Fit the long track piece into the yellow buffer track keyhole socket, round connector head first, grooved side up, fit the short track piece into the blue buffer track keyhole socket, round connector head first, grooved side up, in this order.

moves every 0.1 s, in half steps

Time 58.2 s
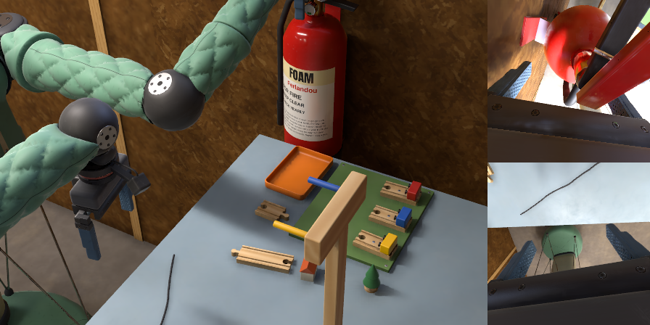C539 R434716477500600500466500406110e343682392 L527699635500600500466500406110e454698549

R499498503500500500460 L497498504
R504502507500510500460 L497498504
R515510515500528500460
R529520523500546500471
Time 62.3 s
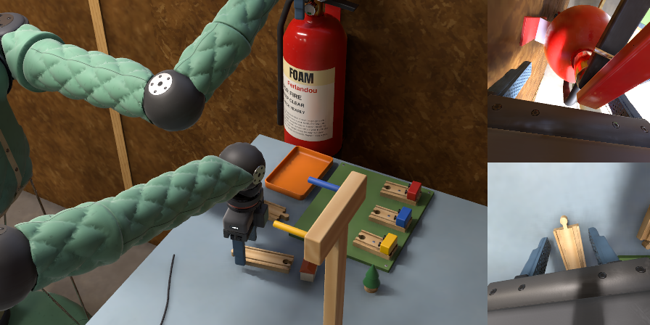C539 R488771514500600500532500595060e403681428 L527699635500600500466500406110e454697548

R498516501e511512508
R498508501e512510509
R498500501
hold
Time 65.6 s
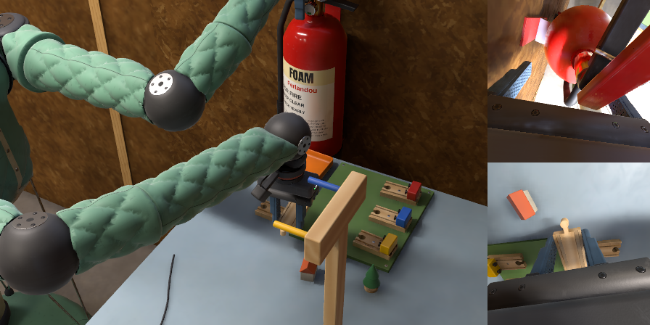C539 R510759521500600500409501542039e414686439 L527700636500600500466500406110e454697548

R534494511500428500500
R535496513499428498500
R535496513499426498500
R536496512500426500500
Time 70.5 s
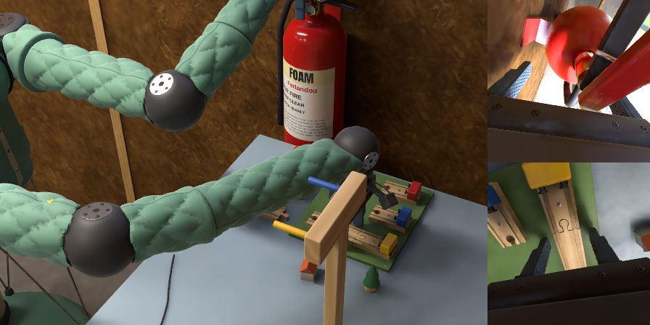C539 R541770523500600500445500416060e430702462 L527700636500600500466500406110e454697548

R468442516
R438448532
R417466544
R406488550501498502500
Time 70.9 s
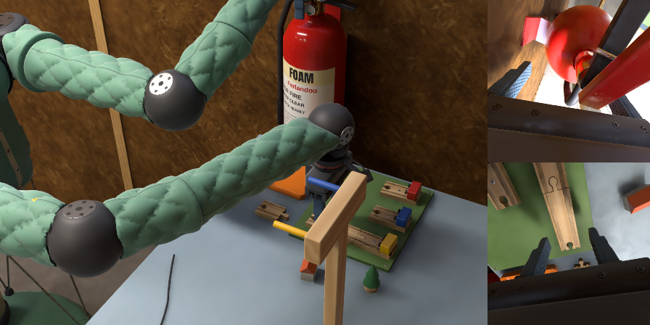C539 R530760529501600500445500416060e427696456 L527699636500600500466500406110e454697548

R399498554e487496477
R401504553501498502500e490496483
R412514547
R427526538
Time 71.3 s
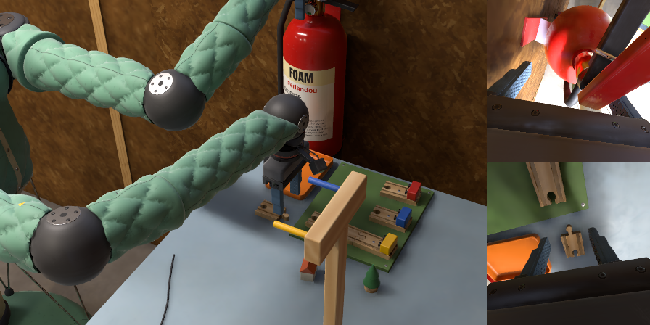C539 R508763541500600500446500416060e423693450 L527700636500600500466500406110e454697548

R452532525
R476532514
R491518505500498500500
hold
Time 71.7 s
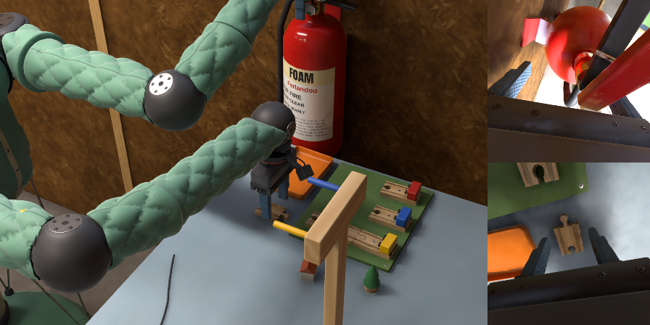C539 R504768544500600500447500415060e422696449 L527700636500600500466500406110e454697548

R497496499500500500500
hold
R497500499
R498510501
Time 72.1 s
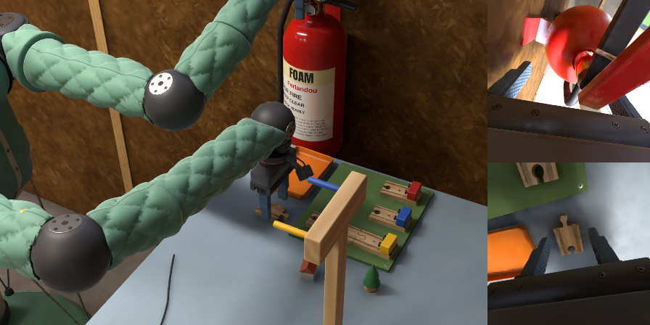C539 R504769544500600500447500415060e422696448 L527700636500600500466500406110e454697548

R498518501
R498520501
R497516499
hold
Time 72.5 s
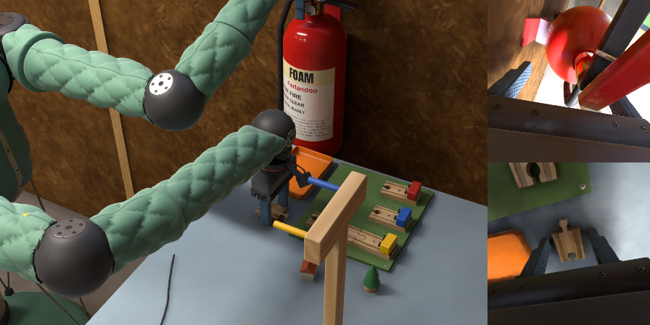C539 R504773544500600500447500415060e423699449 L527700636500600500466500406110e454697548

R498500501
R498496501500500500460
R498498501500500500460
R498496501500500500460
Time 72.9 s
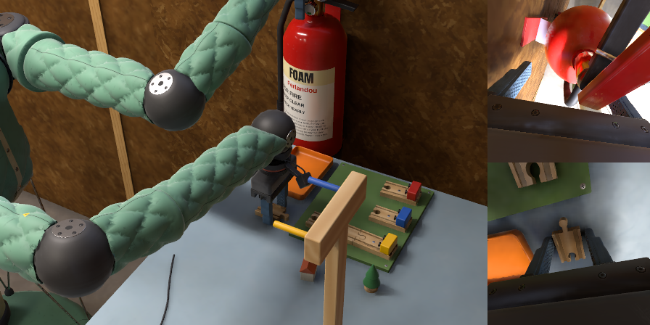C539 R504773544500600500447500415041e423699449 L527700636500600500466500406110e454697548

R497498499500500500460
R497496499500500500490
R497496499500500500490
R498494501500500500490
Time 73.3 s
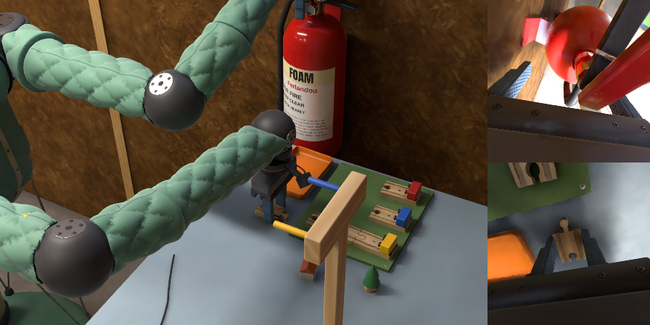C539 R504773544500600500447500415039e423699449 L527700636500600500466500406110e454697548

R498482501
R498464501
R497450499
R497448499
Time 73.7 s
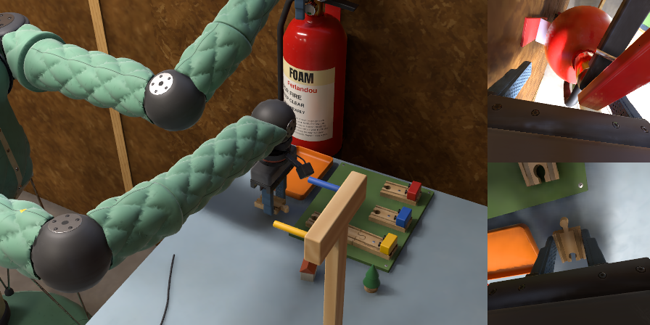C539 R504766544500600500447500415039e422696449 L527700636500600500466500406110e454697548

R497454499
R498466501
R498482501
hold
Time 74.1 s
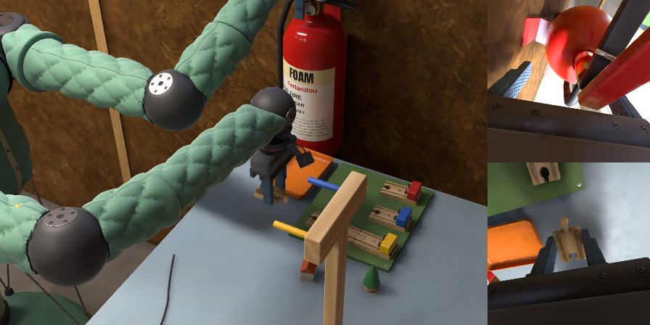C539 R504760544499600500447500415039e422693449 L527700636500600500466500406110e454697548

hold
R521496500e513506520
R547496501
R574496505500498500500
